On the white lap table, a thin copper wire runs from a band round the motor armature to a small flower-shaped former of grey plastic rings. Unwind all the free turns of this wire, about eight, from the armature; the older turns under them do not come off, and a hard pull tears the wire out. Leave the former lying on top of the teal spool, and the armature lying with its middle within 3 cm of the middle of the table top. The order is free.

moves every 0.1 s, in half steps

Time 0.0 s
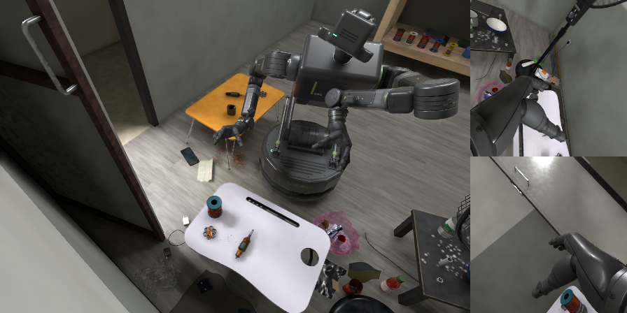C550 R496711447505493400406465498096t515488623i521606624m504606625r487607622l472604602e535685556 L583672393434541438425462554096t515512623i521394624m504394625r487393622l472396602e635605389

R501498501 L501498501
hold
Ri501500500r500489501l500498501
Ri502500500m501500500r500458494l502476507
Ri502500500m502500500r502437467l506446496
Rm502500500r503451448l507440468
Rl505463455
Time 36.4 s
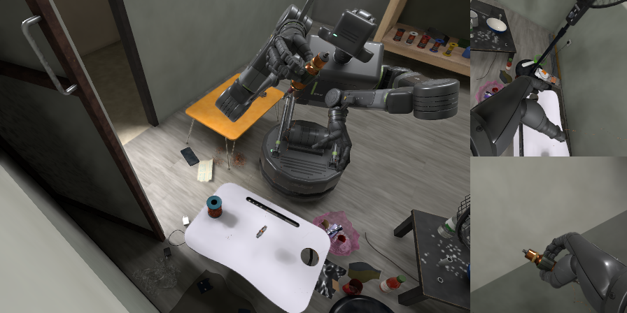C550 R535569362538518409415469458028t514524624i523567625m506565626r490542556l478542551e499637422 L583672393434542438425462554096t515512623i521394624m504394625r487393622l472396602e634604389

R528496506447484525500e474588522
R527498511440484513500e487600521
R524498513439482500500e504608516
R522498518442482486500
R522498518445482475500
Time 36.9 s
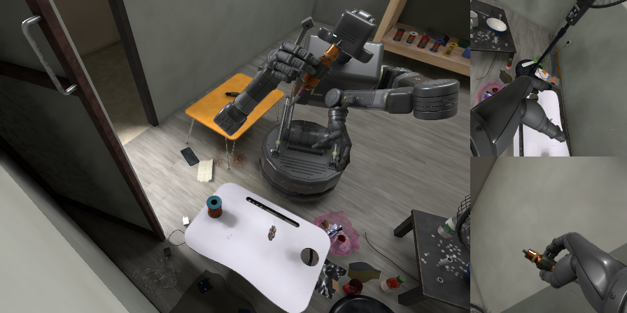C550 R540568364549481415423445468028t514524624i523567625m506565626r490542556l478542551e498659426 L583672393434542438425462554096t515512623i521394624m504394625r487393622l472396602e635604389

R518498516453482462500
R515498516462482454500e601586479
R509498516475484447500e588556480
R508496517485484443500e568524479
R505494517499484441500e552496476
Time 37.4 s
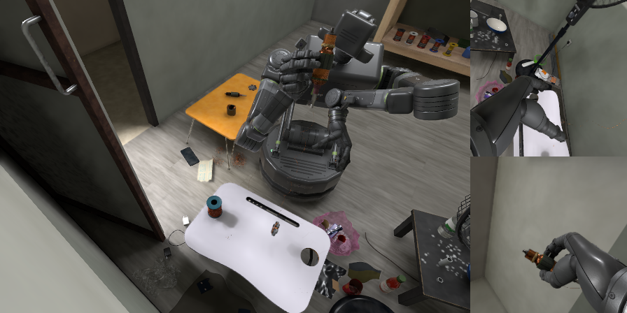C550 R543567368544442432410468470028t514524624i523567625m506565626r490542556l478542551e518675421 L583672393434542438425462554096t515512623i521394624m504394625r487393622l472396602e634604389

R502490514513484441500e532468473
R498486513527484447500e509438469
R495486510537484454500e492418469
R491484505546486464500e477398473
R487482501553486475500e464382482
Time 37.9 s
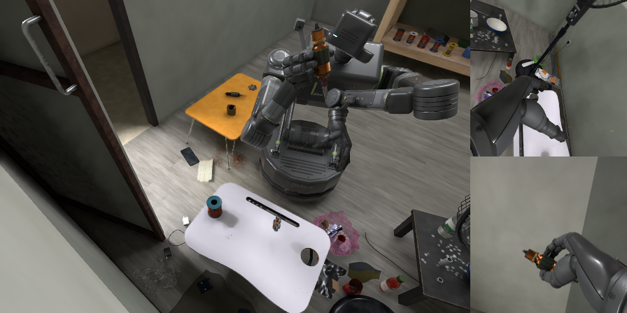C550 R541566370528442423411514457028t514524624i523567625m506565626r490542556l478542551e521661414 L583672393434542438425462554096t515512623i521394624m504394625r487393622l472396602e634604389

R484478498560486487500e452372496
R485478495561486500500e450378509
R486478491559486516500e460390513
R489478488554486528500
R495478486548486539500
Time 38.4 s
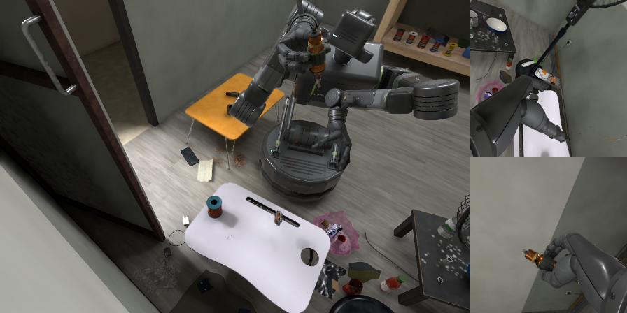C550 R538563367537484408414532460028t514524624i523567625m506566626r490542556l478542551e511633415 L583672393434542438425462554096t515512623i521394624m504394625r487393622l472396602e634605389

R498476486537486542500
R502482493522490532500
hold
Rt505534488i499484495m500481491
hold
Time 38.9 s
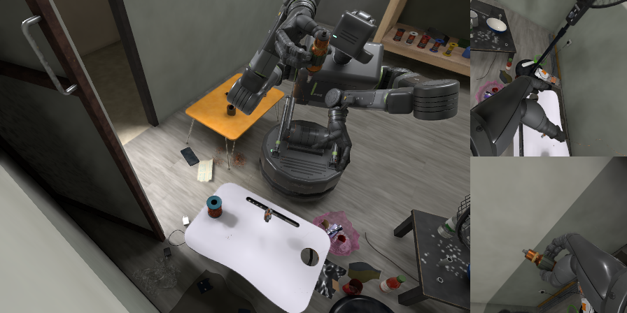C550 R537562365544509410411521459028t514524624i523567625m506566626r490542556l478542551e510624417 L583672393434542438425462554096t515512623i521394624m504394625r487393622l472396602e635605389

hold
hold
hold
hold
hold
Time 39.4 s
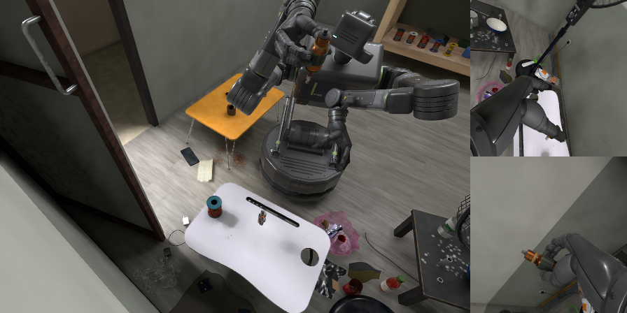C550 R537562365544508410411521459028t513524624i524567625m508566626r490542556l478542551e510624417 L583672393434542438425462554096t515512623i521394624m504394625r487393622l472396602e635605389

Rt507534487
hold
hold
hold
hold
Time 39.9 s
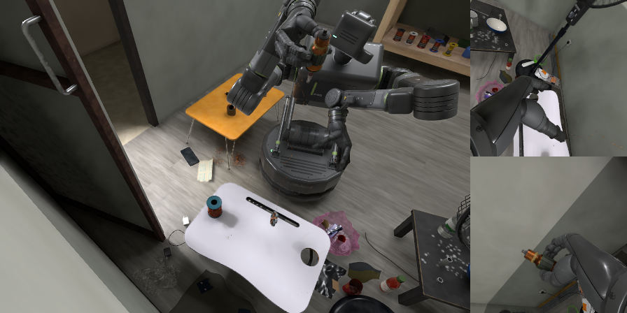C550 R537562365544508410411521459028t514524624i524567625m508566626r490542556l478542551e510624417 L583672393434542438425462554096t515512623i521394624m504394625r487393622l472396602e635605389

hold
hold
hold
hold
hold
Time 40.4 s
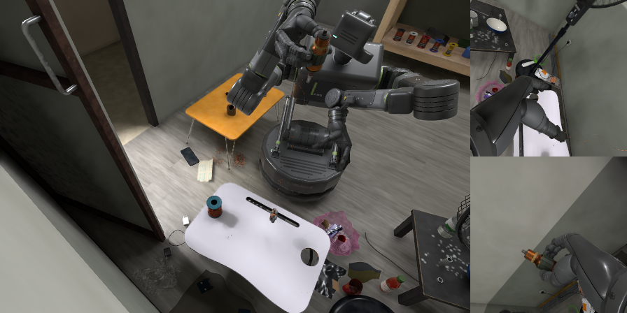C550 R537562365544508410411521459028t514524624i524567625m508566626r490542556l478542551e510624417 L583672393434542438425462554096t515512623i521394624m504394625r487393622l472396602e635605389

hold
Rt507534487
hold
hold
hold
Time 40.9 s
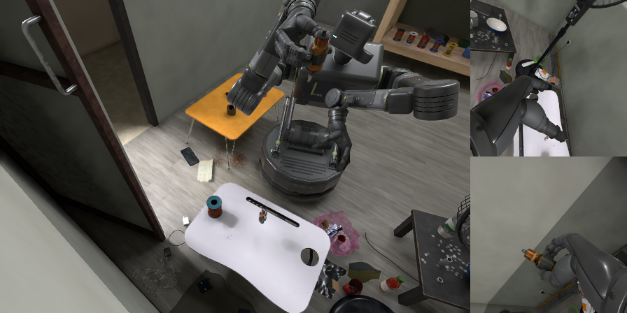C550 R537562365544508410411521459028t516524624i524567625m508565626r490542556l478542551e510624417 L583672393434542438425462554096t515512623i521394624m504394625r487393622l472396602e635605389

hold
hold
hold
hold
hold
